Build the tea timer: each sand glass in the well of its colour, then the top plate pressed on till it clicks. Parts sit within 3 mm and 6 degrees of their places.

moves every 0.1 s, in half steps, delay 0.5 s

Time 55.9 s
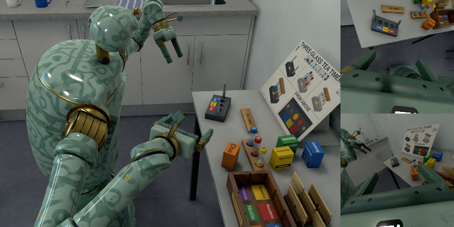C535 R515631426547522585587505450110e435650341 L507642551543582462461479410110e458650613

hold
R498494501 L498494501e493490503
R496482500e503496503 L496482500e479470507
R496466500499500498500e503486503 L496468500499500498500e468448507
R494452500e503468501 L496454500e464432508
R496444502e506456500 L496444500e466420508
R498444501500500500500e504452498 L498444501e468418507
R500452500e497450499 L500452500e472428505
R500456500e496450500 L500454500e476434504
R500454500e496450500 L500454500e475432502
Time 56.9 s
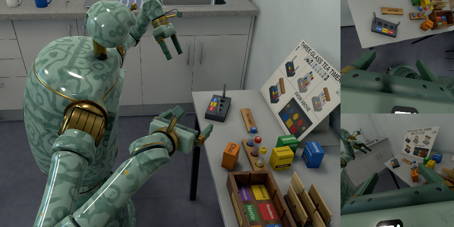C535 R514626426548522585587504450110e436649342 L507637551544582462461479410110e454644614

R500454500e496448500 L500454500e473428503
R500454500e496448500 L500456500e473424503
R500454500e497446499 L500454500e470416502
R502458499501500502500e497452499 L500458500500500500500e468416502
R502470499e496460502 L502470499e477434501
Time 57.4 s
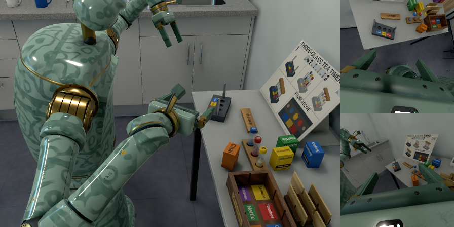C535 R514612426548522585587504450110e436636341 L507623551544582462461479410110e446623616

R502486499e497480503 L502484499e487460499
R503498501e498496501 L503496501
Re505502502
L500498500
L497496499500500500500
